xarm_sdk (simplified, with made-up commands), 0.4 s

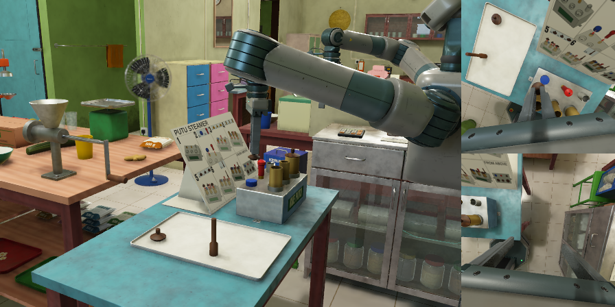R 505 -353 320, 0 0 -100, 0 -100 0, 128. L 561 158 227, 1 1 -100, 61 -79 0, 12. Base. Camera -25 1260 550, 50 -82 -26, -85 -53 2
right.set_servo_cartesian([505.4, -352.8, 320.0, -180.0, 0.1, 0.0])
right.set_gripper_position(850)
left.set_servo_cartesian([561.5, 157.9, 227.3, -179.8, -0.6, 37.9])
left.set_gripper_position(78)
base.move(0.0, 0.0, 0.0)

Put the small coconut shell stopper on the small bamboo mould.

right.set_servo_cartesian([505.4, -353.2, 320.0, -180.0, 0.0, 0.0])
left.set_servo_cartesian([511.1, 60.7, 230.5, -179.9, 0.1, 21.7])
left.set_gripper_position(52)
base.move(-0.1, 0.1, 0.0)
